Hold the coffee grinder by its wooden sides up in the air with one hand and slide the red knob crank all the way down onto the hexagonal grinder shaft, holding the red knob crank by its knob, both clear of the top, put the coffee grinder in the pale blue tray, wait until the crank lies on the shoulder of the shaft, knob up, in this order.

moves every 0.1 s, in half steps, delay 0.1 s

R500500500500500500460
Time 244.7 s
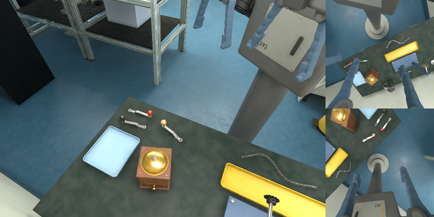C550 R537574387500600500452500588124e501529460 L564564340500600500548500412124e598533272

R488514497500516500460 L492512492504486496500
R467538492498538500460 L477530483507464490500
R449560487496560498500 L462548472511442485500
R439572485496572498460 L454558469515432483500
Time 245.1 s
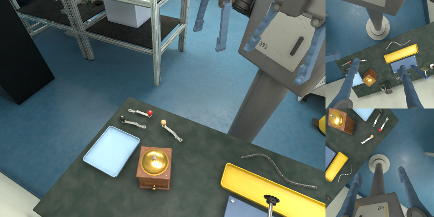C550 R534578386500600499463500593103e500530460 L562567339503600503557500418124e598535271

R439572485496576498467 L452560469517428483500
R437572486496576500500 L452560469519428485500e501588474
R437572484494576502500 L452560467521428487500e507594474
R437574484494576502500 L450560469521430489500e513598475
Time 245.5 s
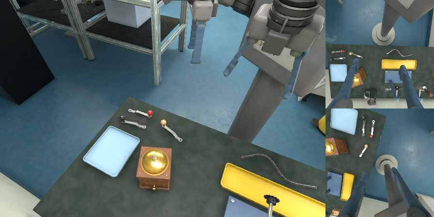C550 R524590384500600497505503600061e497540463 L554577333509598515585500448124e597547267

R437574484496576502500 L450560469522430493500
R437574484496576502500 L450560469522428495500
R437574486496576504500 L450560467524428497500
R437572486496576504500 L450560467524428499500
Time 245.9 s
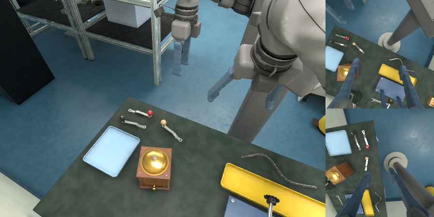C550 R513602381498600495547505588056e494549464 L546586328504595531599500486124e600563263

R437572486496576504500 L448560467524428503500
R435572486496576504500 L446560467524428505500e548600491
R437574486496576506500 L446558465523428509500e552600495
R437574486496576506500e493558486 L446558465523428509500
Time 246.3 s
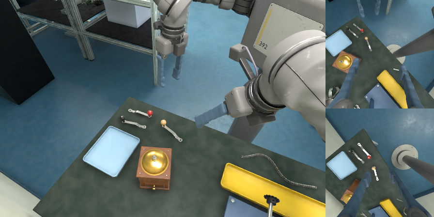C550 R503614378494600495580507560056e493557464 L537596323488590543596500527124e607578260

R437574486498576506500 L446558465521428513500
R439574487498576506500 L446558465521428515500
R441574487498576506500 L446558463519428517500
R449576489498576506500 L446558461517428517500
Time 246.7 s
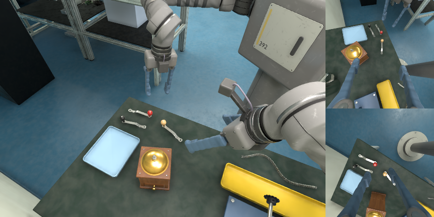C550 R492626376490599498597510520056e492566461 L528606317464583543577500563124e615594261

R457578492500574506500 L448558463515428519500e553586523
R470580498500570506500 L450558467513428521500
R482574499500554504500 L454558471511428523500
R490562503500532504500 L459558478507428524500
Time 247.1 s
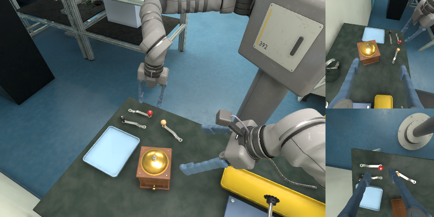C550 R486639375488599503597513479056e492574457 L519616311441574531546500589124e624608264

R496542500 L467550486505436522500
R500522500 L476540493503450518500
L486526499503468514500
R500502500 L492516500
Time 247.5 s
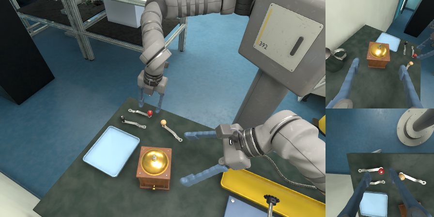C550 R485646375487599505594514469056e492580456 L514624308425566510513500599124e629620270

hold
L500502500498498500500
hold
hold
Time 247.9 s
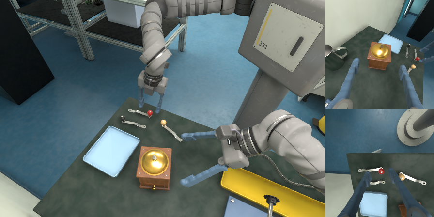C550 R485646375487599504594514470056e492580456 L513625308423564506508500600124e630623272

hold
R498520500 L486538499
R496540500 L472574500
R496552500 L454602501e499532526
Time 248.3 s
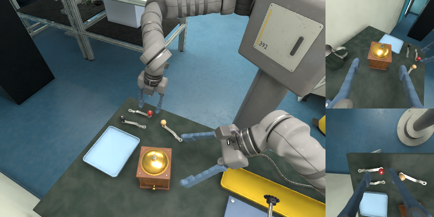C550 R485647375486599504594514470056e492580456 L513628308424564506508500600124e630623272

R496548500 L444600503e489516515
R496540500 L436586504e470502506
R498536500 L430570506e458498506
R498524500 L432554506e452500509
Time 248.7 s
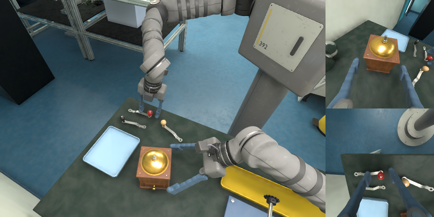C550 R484655375487599505594514470056e493584455 L503643308424564506508500600124e628627275

R500514500 L440538505e455502513
L460524502e469502510
hold
hold
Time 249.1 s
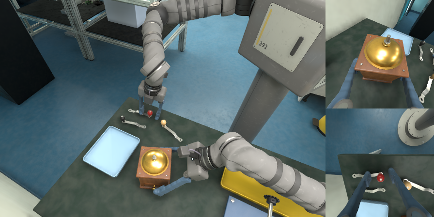C550 R484658375487599505594514470056e493586455 L494650309424564506508500600124e621627277

L498498500
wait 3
R500500500500500500460 L500500500500500500460
R500500500500500500460 L500500500500500500460
R500500500500500500460 L500500500500500500460
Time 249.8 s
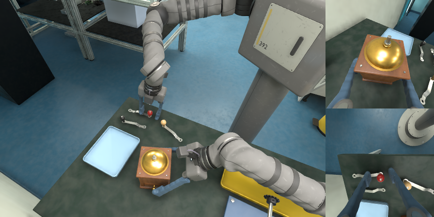C550 R484658375487599504594514470056e493586456 L494650309424564506508500600124e620627277

R500500500500500500460
R500500500500500500476 L500500500500500500460
L500500500500500500460
L500500500500500500490
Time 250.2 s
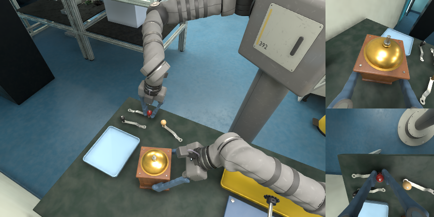C550 R484658375487599504594514470014e493586456 L494650309424564506508500600095e620627277

L500500500500500500490
L500500500500500500490
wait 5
R500460500500496498500 L500474500500502500500
R500422500500488498500e494460508 L498446502500506500500
R500388500498470496500 L487424511500512500500
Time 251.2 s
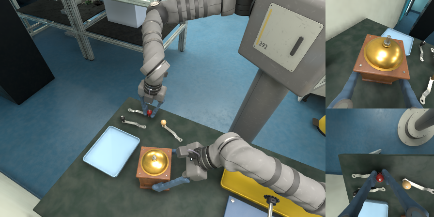C550 R484655375487599504595514471014e493586456 L494649309424565506508500600095e620627277

R502378500500454494500 L475422523500520500500
R500364498500442492500 L456434541500524500500
R502352498501436490500 L439448554500526502500
R502340500501434490500 L428462566500528502500
